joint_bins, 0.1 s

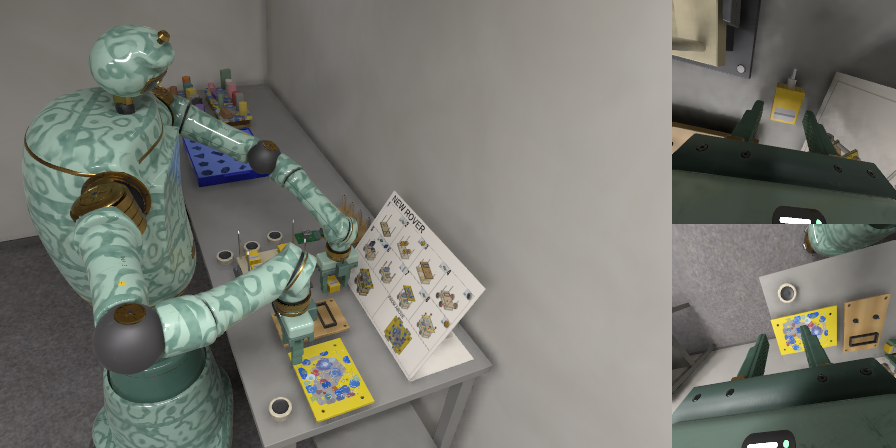R joints 112 78 -114 122 117 -97 58, 376 -369 224, 1 -1 -100, -26 97 -1, 45. L joints 73 -4 -100 43 103 -84 3, 525 12 23, -2 4 -100, 96 29 0, 56. Torso joints 366. Base. Camera 326 -1008 1008, 15 79 -59, 99 -14 6

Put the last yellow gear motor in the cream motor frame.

128 128 128 128 128 128 128 104 128 128 128 128 128 128 128 129 128 128 128 128
